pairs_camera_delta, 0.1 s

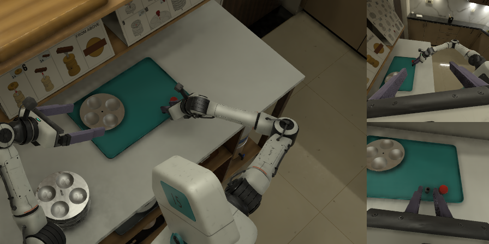R -61 -60 1965, -46 -2 89, 77 -49 40, 32. L -272 -6 1371, 64 -14 75, 72 47 -52, 128. Base. Camera 2466, 10 -52 -85

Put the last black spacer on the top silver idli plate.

R: position x=-1 y=+0 z=+2 | L: position x=+0 y=+0 z=+0
